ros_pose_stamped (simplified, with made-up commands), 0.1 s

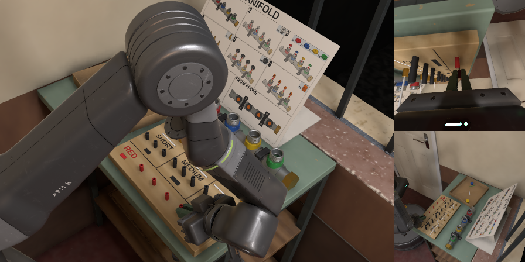R 422 -210 53, 30 71 -64, -92 39 -1, 8. Base. Camera -67 -443 855, 63 29 -72, 47 -88 7
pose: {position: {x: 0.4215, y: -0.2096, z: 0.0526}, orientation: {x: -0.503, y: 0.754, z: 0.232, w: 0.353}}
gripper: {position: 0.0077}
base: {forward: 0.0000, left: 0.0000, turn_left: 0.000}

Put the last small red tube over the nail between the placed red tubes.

pose: {position: {x: 0.4222, y: -0.2095, z: 0.0449}, orientation: {x: -0.503, y: 0.754, z: 0.232, w: 0.354}}
gripper: {position: 0.0000}
base: {forward: 0.0000, left: -0.0001, turn_left: 0.000}
